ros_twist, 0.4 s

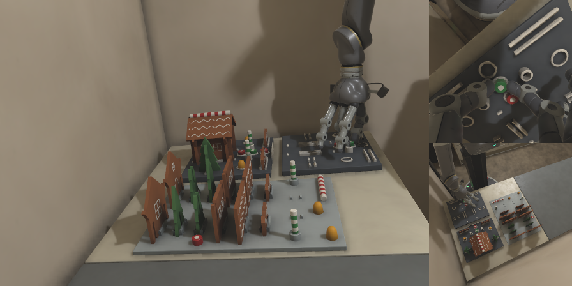R 366 -306 41, 6 6 -100, 72 69 8, 17, tips 0 -21 175, 30 105 170, 0 20 178, -30 105 170. Base. Camera 650 856 446, 9 -95 -30, -99 -5 -13

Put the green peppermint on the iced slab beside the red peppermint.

twist: {linear: {x: 0.000, y: 0.000, z: 0.000}, angular: {x: 0.00, y: 0.00, z: 0.00}}
gripper: {position: 0.021}
thumb: {thumb_x: 0.000, thumb_y: -0.015, thumb_z: 0.004}
index: {index_x: 0.000, index_y: 0.000, index_z: 0.000}
middle: {middle_x: 0.000, middle_y: 0.023, middle_z: 0.005}
ring: {ring_x: 0.000, ring_y: 0.000, ring_z: 0.000}
cmd_vel: {linear: {x: 0.000, y: 0.000}, angular: {z: 0.000}}
